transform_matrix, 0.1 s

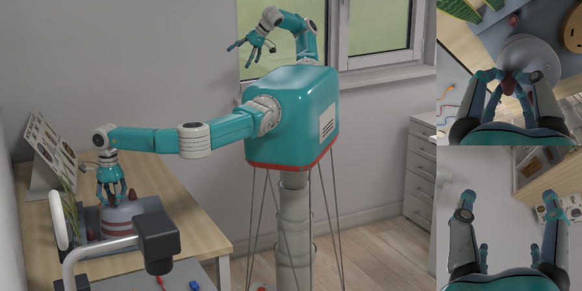R 328 -278 434, 65 1 -76, 53 72 46, 126, tips 0 -73 123, 72 0 123, 0 72 123, -72 0 123. L 373 621 157, 1 1 -100, 88 -48 0, 19, tips 0 15 123, 17 0 122, 0 -18 122, -16 0 122. Base. Camera -674 1853 920, 44 -82 -35, -89 -46 -5
right matrix: -0.553 0.528 0.645 0.328 0.698 0.716 0.012 -0.278 -0.456 0.457 -0.764 0.434; gripper: 0.126; thumb: 0.000 -0.073 0.123; index: 0.072 0.000 0.123; middle: 0.000 0.072 0.123; ring: -0.072 0.000 0.123
left matrix: 0.482 0.876 0.011 0.373 0.876 -0.482 0.010 0.621 0.014 0.005 -1.000 0.157; gripper: 0.019; thumb: 0.000 0.015 0.123; index: 0.017 0.000 0.122; middle: 0.000 -0.018 0.122; ring: -0.016 0.000 0.122
base: 0.000 0.000 0.000

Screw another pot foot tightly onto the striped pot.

right matrix: -0.553 0.527 0.645 0.329 0.698 0.716 0.012 -0.278 -0.456 0.457 -0.764 0.434
left matrix: 0.741 0.671 0.009 0.373 0.671 -0.741 0.014 0.621 0.016 -0.004 -1.000 0.155; gripper: 0.004; thumb: 0.000 0.002 0.116; index: -0.001 0.001 0.113; middle: -0.002 0.001 0.113; ring: 0.002 0.001 0.113
